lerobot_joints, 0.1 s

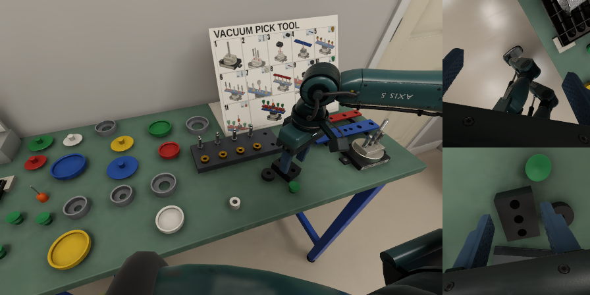R joints 95 69 -103 119 -93 82 30, 385 -301 49, 0 0 -100, -32 95 0, 52. L joints 89 106 -63 119 -77 112 -120, 252 479 217, 1 1 -100, 70 -71 0, 110. Torso joints 400. Base. Head -18 45. Camera 107 -25 450, 67 -22 -71, -31 -95 0
{"right_j1.pos": 94.8, "right_j2.pos": 69.4, "right_j3.pos": -103.0, "right_j4.pos": 118.7, "right_j5.pos": -92.5, "right_j6.pos": 81.9, "right_j7.pos": 30.3, "right_grip.pos": 47, "left_j1.pos": 89.2, "left_j2.pos": 106.3, "left_j3.pos": -62.9, "left_j4.pos": 118.9, "left_j5.pos": -76.9, "left_j6.pos": 112.3, "left_j7.pos": -120.3, "left_grip.pos": 100, "t1.pos": 399.9, "forward.pos": 0.0, "left.pos": 0.0, "turn_left.pos": 0.0, "pan.pos": -18.0, "tilt.pos": 45.1}

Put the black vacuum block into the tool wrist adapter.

{"right_j1.pos": 93.5, "right_j2.pos": 69.4, "right_j3.pos": -103.5, "right_j4.pos": 118.1, "right_j5.pos": -93.0, "right_j6.pos": 80.4, "right_j7.pos": 29.8, "right_grip.pos": 47, "left_j1.pos": 89.2, "left_j2.pos": 106.3, "left_j3.pos": -62.9, "left_j4.pos": 118.9, "left_j5.pos": -76.9, "left_j6.pos": 112.3, "left_j7.pos": -120.3, "left_grip.pos": 100, "t1.pos": 399.9, "forward.pos": -0.1, "left.pos": 0.1, "turn_left.pos": 0.0, "pan.pos": -17.9, "tilt.pos": 45.1}
